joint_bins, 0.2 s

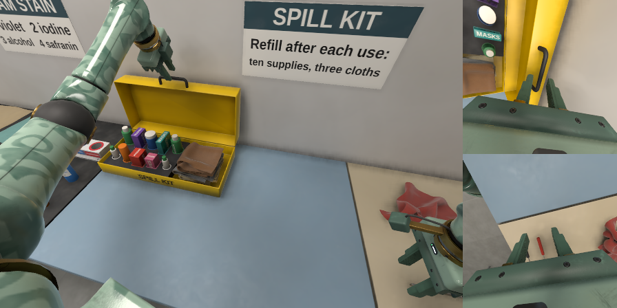R joints 101 51 -112 119 -121 87 -58, 397 -225 127, -1 0 -100, 98 17 -1, 46. L joints 74 45 -26 64 80 -111 -47, 637 506 315, 53 10 -84, 83 16 54, 28. Torso joints 380. Base. Head 26 43. Camera 127 36 572, 66 32 -68, 43 -90 0

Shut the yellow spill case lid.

128 128 128 128 128 128 128 107 127 125 127 121 122 137 121 65 128 128 128 128 128 128
